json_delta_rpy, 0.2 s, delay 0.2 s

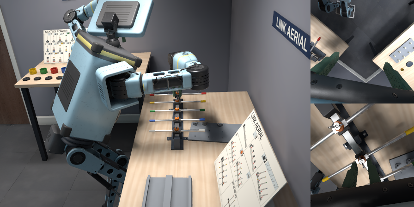R 432 -89 888, -1 -1 -100, 65 -76 0, 24. L 290 356 1136, 0 0 -100, 0 100 0, 110. Base. Camera -296 -1437 1628, 36 81 -46, 90 -43 -7

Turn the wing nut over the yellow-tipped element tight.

{"right": {"position": {"x": -0.3, "y": 0.1, "z": -8.6}}}
